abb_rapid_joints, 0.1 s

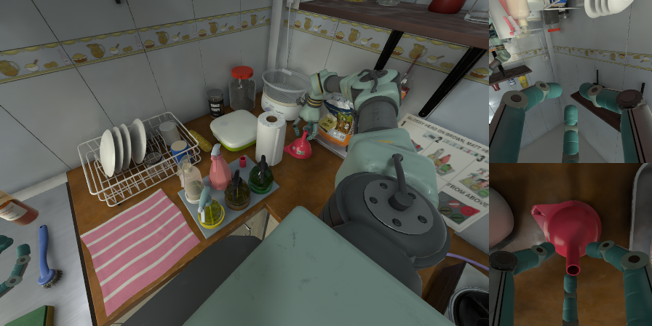R joints 90 75 -121 48 -90 80 -97, 372 -720 114, 0 1 -100, -73 -68 -1, 44, tips 0 -30 147, 26 15 146, -26 15 147. L joints 13 62 -23 116 -45 31 24, 474 195 299, 50 -87 0, 80 46 -38, 26, tips 0 21 146, 18 -11 147, -18 -10 146. Torso joints 498. Base. Head -44 49. Camera 81 -55 671, 48 -45 -75, -69 -72 0
T_ROB_R: MoveAbsJ [90.0,74.9,-120.8,47.9,-90.4,80.4,-97.5], vmax, fine, tool0;
T_ROB_R: g_MoveTo 43.8;
T_ROB_R: Set_thumb [0.0,-30.0,146.8];
T_ROB_R: Set_index [25.9,14.8,146.5];
T_ROB_R: Set_middle [-25.9,14.9,146.7];
T_ROB_L: MoveAbsJ [12.8,61.9,-23.1,116.1,-45.2,30.8,24.5], vmax, fine, tool0;
T_ROB_L: g_MoveTo 25.9;
T_ROB_L: Set_thumb [0.0,21.2,146.2];
T_ROB_L: Set_index [17.8,-10.6,146.5];
T_ROB_L: Set_middle [-18.5,-10.1,146.4];
Set_torso [498.3];
Set_base [0.0,0.0,0.0];
Set_head [-43.6,48.7];

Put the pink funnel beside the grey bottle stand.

T_ROB_R: g_MoveTo 33.5;
T_ROB_R: Set_thumb [0.0,-24.1,146.8];
T_ROB_R: Set_index [21.9,12.8,146.5];
T_ROB_R: Set_middle [-21.0,11.9,146.7];
T_ROB_L: g_MoveTo 26.1;
T_ROB_L: Set_thumb [0.0,21.3,146.2];
T_ROB_L: Set_index [17.5,-11.2,146.7];
T_ROB_L: Set_middle [-19.4,-9.6,146.3];
Set_base [0.1,-0.3,0.0];
